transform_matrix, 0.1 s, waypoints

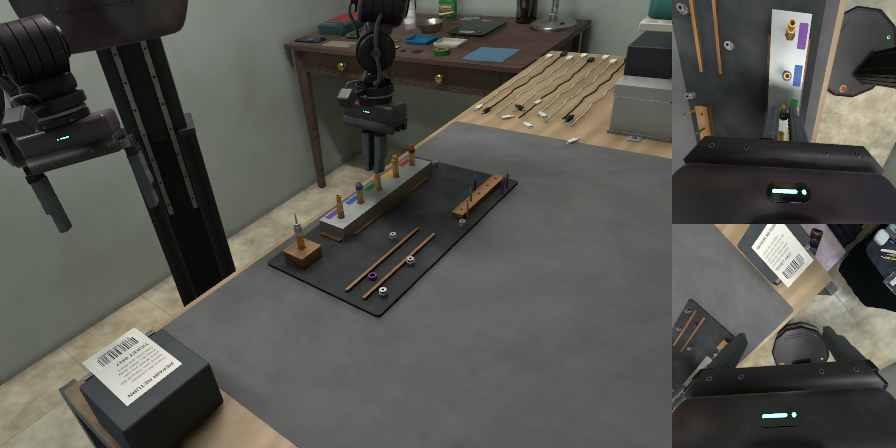R 460 -52 221, 16 7 -99, -16 -98 -10, 110. L 291 385 89, 7 -13 -99, -86 -51 0, 12. Base. Camera 1133 91 539, -82 20 -54, 31 94 -13
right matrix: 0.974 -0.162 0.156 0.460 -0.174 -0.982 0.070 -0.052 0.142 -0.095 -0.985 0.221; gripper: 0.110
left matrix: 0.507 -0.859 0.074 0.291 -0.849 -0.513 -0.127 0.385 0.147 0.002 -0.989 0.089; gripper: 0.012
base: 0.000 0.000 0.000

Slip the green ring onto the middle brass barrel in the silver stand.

right matrix: 0.976 -0.159 0.145 0.460 -0.170 -0.983 0.062 -0.053 0.133 -0.086 -0.987 0.221
left matrix: 0.510 -0.859 0.043 0.295 -0.855 -0.512 -0.080 0.379 0.090 0.004 -0.996 0.088; gripper: 0.000
base: 0.000 0.000 -0.001
